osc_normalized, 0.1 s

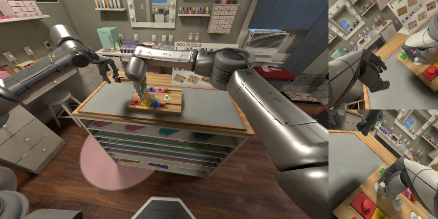R 673 174 928, 5 3 -100, 99 13 6, 14, tips 16 34 134, 25 64 136, 6 65 135, -11 47 60. L 666 314 1025, 4 -1 -100, -97 26 -4, 34, tips 15 -26 134, 26 -76 135, 7 -76 135, -11 -43 71. Camera 138 6 1324, 71 3 -70, 5 -100 0

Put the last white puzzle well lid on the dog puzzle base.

[0.000, 0.000, 0.000, 0.000, 0.000, 0.000, 0.39, -0.007, -0.027, 0.000, 0.000, 0.040, 0.000, 0.000, 0.028, 0.000, 0.000, -0.013, 0.025, 0.000, 0.000, 0.000, 0.000, 0.000, 0.000, 0.34, 0.000, 0.000, 0.000, 0.000, 0.000, 0.000, 0.000, 0.000, 0.000, 0.000, 0.000, 0.000]
